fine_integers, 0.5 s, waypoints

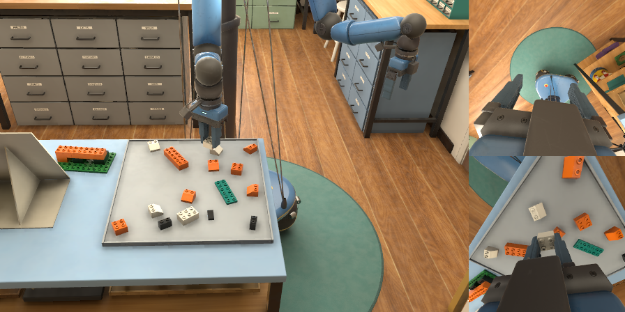R 330 -413 946, 0 1 -100, 97 26 1, 30. L 551 217 984, 0 0 -100, 0 -100 0, 94. Base. Camera 1158 -1092 1698, -58 55 -60, 67 74 2
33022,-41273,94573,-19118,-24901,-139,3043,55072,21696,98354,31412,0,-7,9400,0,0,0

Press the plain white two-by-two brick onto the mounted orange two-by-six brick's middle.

22499,-53405,94825,-25294,-18648,1,2049,55097,21700,98335,31416,0,-5,9400,6,12,3
